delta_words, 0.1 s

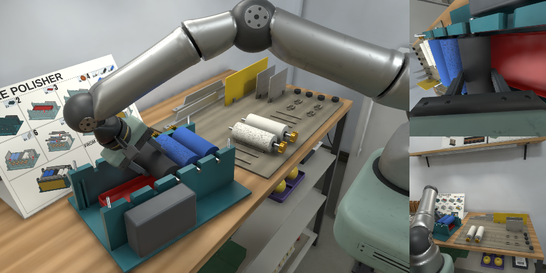R -126 477 676, 47 79 40, -60 62 -51, 55. Base. Camera 1408, 0 52 86, 100 0 0

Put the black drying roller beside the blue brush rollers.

R right 0 tipaway 0 close 10
